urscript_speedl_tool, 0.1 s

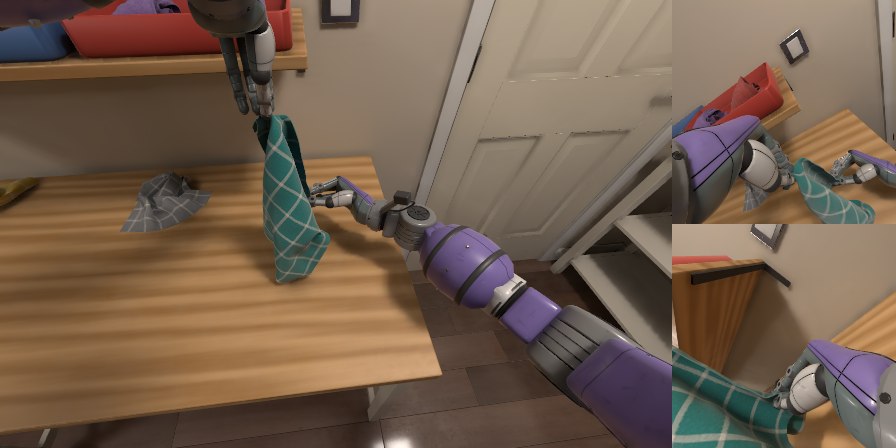R -63 384 407, -98 0 -19, -19 0 98, 0, tips 15 39 125, 22 47 125, 8 48 126, -12 44 120. L -94 168 358, -1 100 2, 23 2 -97, 0, tips 15 -38 125, 20 -52 126, 4 -46 123, -12 -47 122. Base. Head -6 49. Camera 1320, 0 75 66, 100 0 0

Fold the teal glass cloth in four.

speedl(in_tool([0.020, -0.022, -0.045, 0.04, -0.48, -0.02]), a=5) # right
rq_move(255) # right
set_thumb([0.000, 0.000, 0.000]) # right
set_index([0.000, 0.000, 0.000]) # right
set_middle([0.000, 0.000, 0.000]) # right
set_ring([0.000, 0.000, 0.000]) # right
speedl(in_tool([-0.024, -0.006, 0.008, 0.00, 0.00, 0.15]), a=5) # left
rq_move(255) # left
set_thumb([0.000, 0.000, 0.000]) # left
set_index([0.000, 0.000, 0.000]) # left
set_middle([0.000, 0.000, 0.000]) # left
set_ring([0.000, 0.000, 0.000]) # left
set_base([0.000, 0.000, 0.00])
set_head([0.00, 0.00])
